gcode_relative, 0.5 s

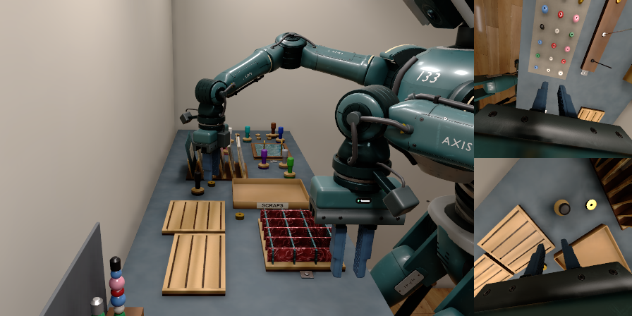R 533 -170 82, -1 0 -100, -41 -91 1, 32. L 331 363 152, 1 0 -100, 100 1 1, 20. Base. Camera 495 853 466, -2 -95 -32, -100 2 2

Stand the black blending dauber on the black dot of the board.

T1 G91 G1 X34.6 Y-53.8 Z1.0 A-0.4 B0.3 C-4.6 S32.1
